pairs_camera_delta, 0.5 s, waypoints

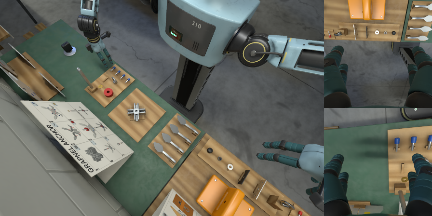R -344 -293 919, -9 34 94, 70 69 -19, 112, tips 19 -66 131, 19 66 131, -19 66 131, -19 -66 131. L 321 151 410, -3 38 92, -77 -59 22, 112, tips 19 66 131, 19 -66 131, -19 -66 131, -19 66 131. Base. Camera 843, 3 -38 -92

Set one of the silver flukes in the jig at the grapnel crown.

R: position x=+51 y=+21 z=+34 rotation rx=-2.0 ry=+1.3 rz=-5.9 thumb thumb_x=+0 thumb_y=+0 thumb_z=+0 index index_x=+0 index_y=+0 index_z=+0 middle middle_x=+0 middle_y=+0 middle_z=+0 ring ring_x=+0 ring_y=+0 ring_z=+0 | L: position x=+0 y=+0 z=+0
